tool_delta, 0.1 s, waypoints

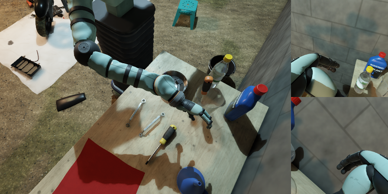R 197 555 175, 46 80 -38, 61 -60 -53, 57, tips 13 5 105, 18 74 105, 3 74 106. L 230 355 666, -11 64 -76, -98 -18 -1, 81, tips 13 10 103, 18 -89 104, 3 -89 105. Camera 720, -2 89 45, 100 2 0

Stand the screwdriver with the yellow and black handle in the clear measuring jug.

R483469512512485499501t500500500i500500500m500500500 L500501500
